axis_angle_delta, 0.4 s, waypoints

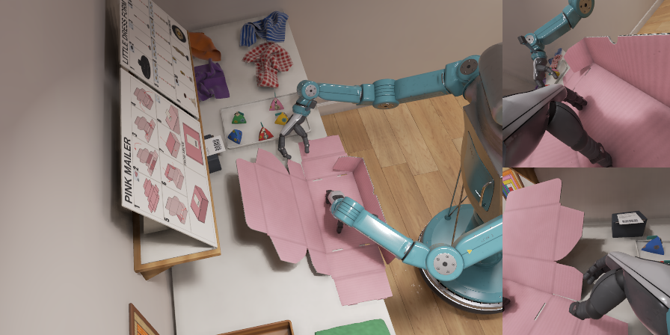R 696 -225 831, -16 72 -67, 98 5 -19, 51, tips 15 14 124, 19 80 125, 4 79 126. L 618 22 795, 14 -2 -99, -1 100 -2, 96, tips 15 12 123, 21 -101 126, 4 -99 125. Base. Camera 820 822 2213, 3 -59 -80, -98 12 -12

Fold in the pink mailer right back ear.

right position: -4.1 2.2 0.3; rotation: -0.37 -0.67 0.64 12.3; gripper: 5.0; thumb: 0.0 0.0 0.0; index: 0.3 -0.3 0.1; middle: 0.0 0.0 0.0
left position: -0.1 0.1 -1.7; rotation: 0.82 0.55 -0.14 1.6; gripper: 9.4; thumb: 0.0 -0.4 0.1; index: 0.1 -0.1 0.0; middle: 0.0 -0.2 0.1
